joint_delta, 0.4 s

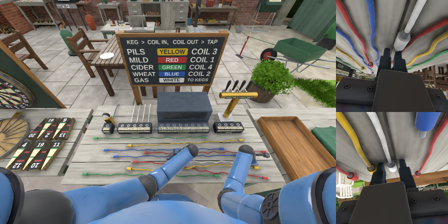R joints 39 4 81 -31 -64 -121, 374 -587 19, 1 -60 -80, 100 1 0, 30. L joints -50 20 60 -24 -108 -41, 378 -7 21, 0 60 -80, -100 0 -1, 10. Torso joints 796. Base. Head 0 50. Camera 107 0 877, 64 0 -77, 0 -100 0

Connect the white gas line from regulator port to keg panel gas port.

R500500501500500499500 L497502497501500503516 E500500
